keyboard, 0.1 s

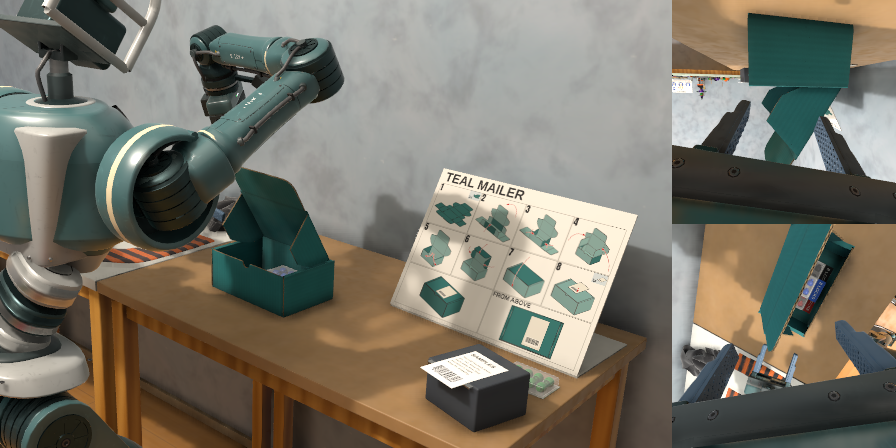R -176 371 1632, 23 95 23, -8 25 -96, 106. L -256 564 1733, 81 29 -51, 57 -20 79, 70. Base. Camera 684, 1 31 95, 100 -4 0

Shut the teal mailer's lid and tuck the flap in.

R> d4 f3 w7 e3 j1 L> d5 f2 s1 k4 q2 l1
